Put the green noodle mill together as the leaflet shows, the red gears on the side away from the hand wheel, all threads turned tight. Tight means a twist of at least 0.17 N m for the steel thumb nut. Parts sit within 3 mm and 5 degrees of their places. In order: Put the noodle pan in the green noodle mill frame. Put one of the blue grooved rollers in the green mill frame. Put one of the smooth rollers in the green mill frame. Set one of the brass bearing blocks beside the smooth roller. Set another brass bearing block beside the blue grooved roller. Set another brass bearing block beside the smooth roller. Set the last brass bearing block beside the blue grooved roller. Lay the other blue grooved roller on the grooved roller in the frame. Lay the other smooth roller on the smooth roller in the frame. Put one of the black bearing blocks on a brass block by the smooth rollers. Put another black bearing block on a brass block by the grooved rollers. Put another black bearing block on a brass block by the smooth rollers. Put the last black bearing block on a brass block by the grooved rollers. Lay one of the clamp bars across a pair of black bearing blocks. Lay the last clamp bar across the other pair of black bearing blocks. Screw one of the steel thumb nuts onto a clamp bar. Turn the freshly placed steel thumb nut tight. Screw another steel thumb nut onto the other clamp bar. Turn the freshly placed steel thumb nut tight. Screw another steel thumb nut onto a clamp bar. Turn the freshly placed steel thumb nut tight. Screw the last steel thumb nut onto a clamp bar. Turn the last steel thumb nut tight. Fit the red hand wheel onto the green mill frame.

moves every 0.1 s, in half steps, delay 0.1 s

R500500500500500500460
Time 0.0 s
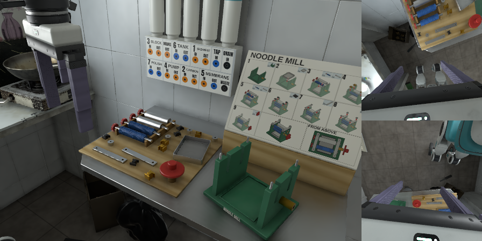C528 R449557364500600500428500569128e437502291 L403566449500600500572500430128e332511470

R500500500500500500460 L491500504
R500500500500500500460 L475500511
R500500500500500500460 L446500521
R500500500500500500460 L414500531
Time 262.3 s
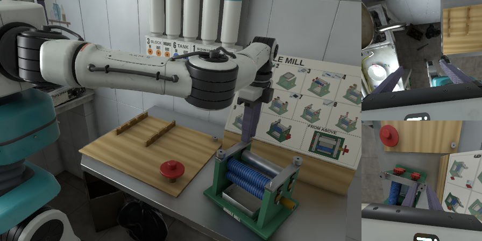C528 R556602420501600500544500590033e516534357 L370543490500600500588500452128e298498491

R500500500500392500500e502492500
R500500500500398500480
R500500500500438500500
R500500500500480500500
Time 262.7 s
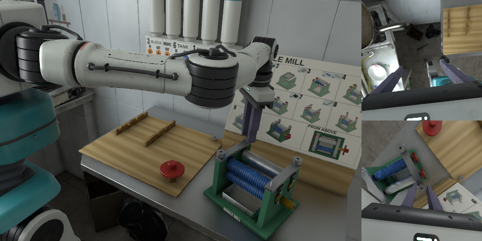C528 R556602420501600500479500598032e516533357 L370543490500600500588500452128e298497491

hold
R500500500500508500500
R500500500500548500500
R500500500500590500500
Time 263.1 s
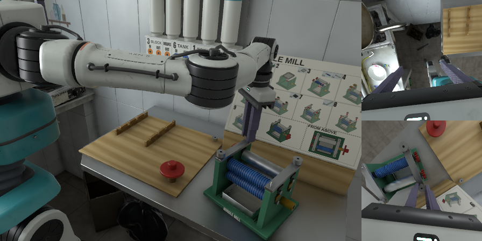C528 R556602420501600500491500600022e516533357 L370543490500600500588500452128e298498491

R500500500500608500500
R500500500500612500500
R500500500500612500500
R500500500500612500500
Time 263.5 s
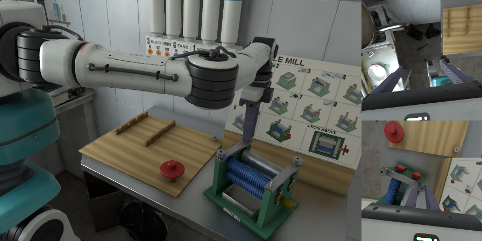C528 R556602420501600500561500579022e516534357 L370543490500600500588500452128e298498491

R500500500500612500500
R500500500500612500500
R500500500500610500500
R500500500500610500500e500492498
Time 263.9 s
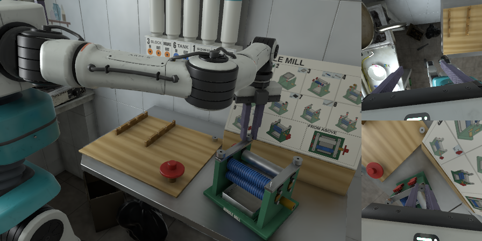C528 R556602420500600500600500506022e516534357 L370543490500600500588500452128e298498491

R500500500500612500500
R498500500500612500500
R498500500500612498500
R498500500500612498500
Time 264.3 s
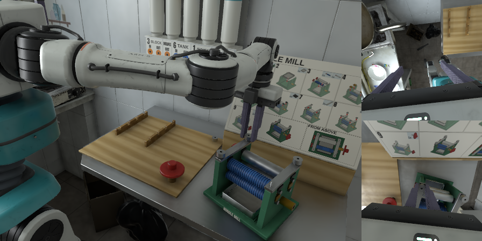C528 R557602420500600500570500428022e516533357 L370543490500600500588500452128e298498491

R498500500500612500500
R498500500500612500500
R498500500500610500500
R498500500500610500500
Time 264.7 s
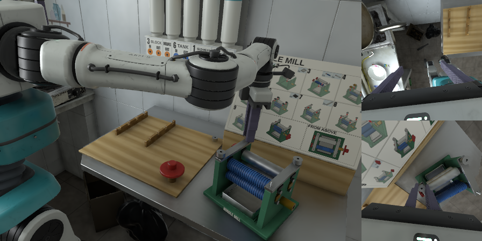C528 R557602420500600500491500400022e516534357 L370543490500600500588500452128e298498491

R498500502500612500500
R498500502500606500500
R498500502500568500500
hold
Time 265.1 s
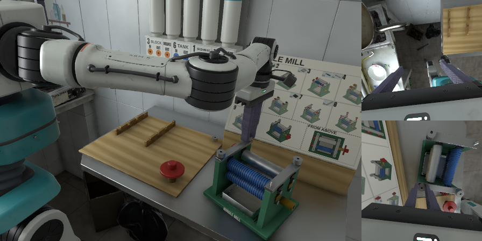C528 R556602421501600500425500434024e516534357 L370543490500600500588500452128e298498491

hold
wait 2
R500500498500504500510
hold
hold
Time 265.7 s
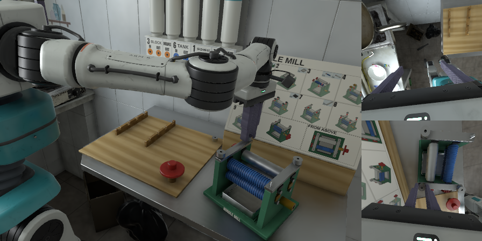C528 R556602421501600500421501438024e516534357 L370543490500600500588500452128e298498491

hold
hold
hold
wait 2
R500484500
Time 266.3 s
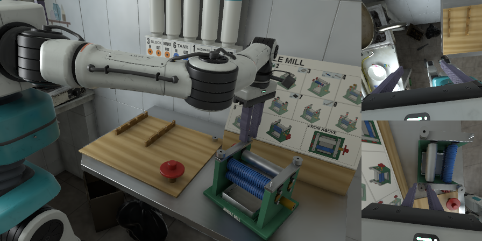C528 R556602420501600500421500439034e516534357 L370543490500600500588500452128e298498491

R500470502500498500500
R492462509500492498500
R480464518501484494500
R462484533502470488500e500492492
